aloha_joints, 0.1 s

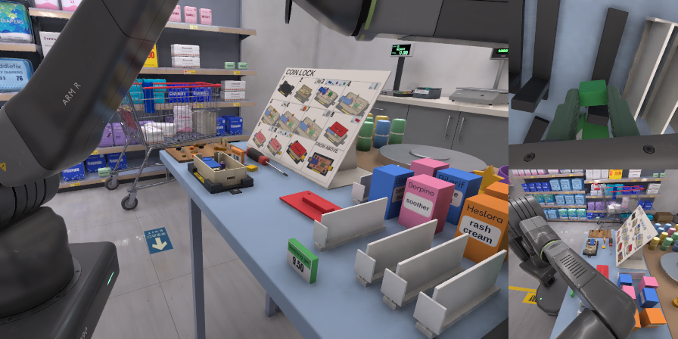R joints 17 54 39 0 86 -55, 692 -258 95, 1 0 -100, -62 78 0, 27. Torso joints 378. Base. Camera 370 -440 266, 14 93 -33, 99 -14 3
[0.293, 0.945, 0.682, 0.005, 1.506, -0.968, 0.25, 0.378, 0.000, 0.000, 0.000]

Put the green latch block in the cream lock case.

[0.245, 0.842, 0.834, 0.002, 1.466, -0.893, 0.00, 0.378, 0.000, 0.000, 0.000]
